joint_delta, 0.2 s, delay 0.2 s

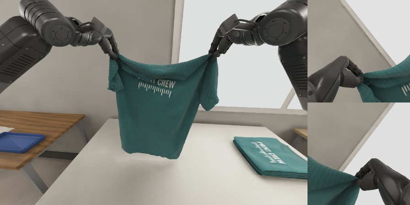R joints 100 34 -41 95 45 -81 34, 564 -178 1451, 70 12 -71, 70 11 71, 0, tips 15 37 126, 21 50 125, 4 52 126, -12 47 122, -28 49 109. L joints 120 48 -73 93 62 -62 42, 567 209 1452, 69 -13 -71, -70 13 -70, 0, tips 15 -38 125, 21 -52 126, 4 -54 126, -13 -47 122, -28 -49 109. Torso joints 333. Base. Head 5 24. Camera 93 9 1458, 90 8 -42, 9 -100 0

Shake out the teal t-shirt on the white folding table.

R499500500501500501501500t504538481i497479490m501489494r500500500l500501500 L500500500500500499500499t504462481i498522490m500511494r500500500l500500500 B500500500 E500501
